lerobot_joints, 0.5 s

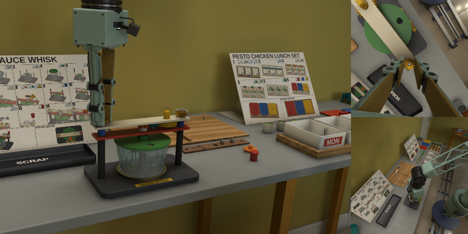R joints 61 22 106 0 52 164, 362 -596 1044, 0 0 -100, 71 71 0, 27. Torso joints 22. Base. Camera 651 259 1303, -48 -83 -28, -87 48 6
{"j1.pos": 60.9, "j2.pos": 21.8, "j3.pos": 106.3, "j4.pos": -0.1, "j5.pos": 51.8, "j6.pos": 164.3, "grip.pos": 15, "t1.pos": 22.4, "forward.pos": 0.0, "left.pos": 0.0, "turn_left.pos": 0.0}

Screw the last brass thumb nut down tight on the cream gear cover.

{"j1.pos": 60.9, "j2.pos": 21.8, "j3.pos": 106.2, "j4.pos": -0.1, "j5.pos": 51.8, "j6.pos": 163.7, "grip.pos": 24, "t1.pos": 22.4, "forward.pos": 0.0, "left.pos": 0.0, "turn_left.pos": 0.0}
